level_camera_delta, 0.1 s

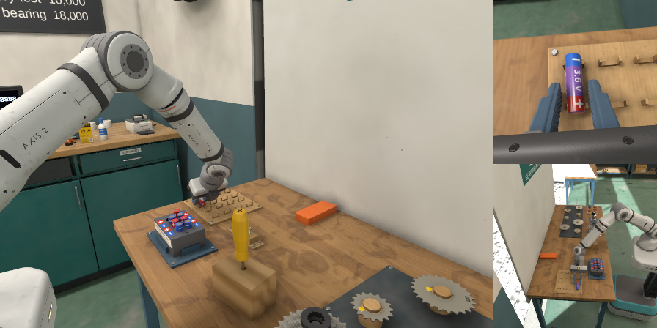R -164 414 913, -38 73 57, 82 -1 57, 28. Camera 446, -1 31 95, 100 3 0

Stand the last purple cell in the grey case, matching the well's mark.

R500500500500500500472
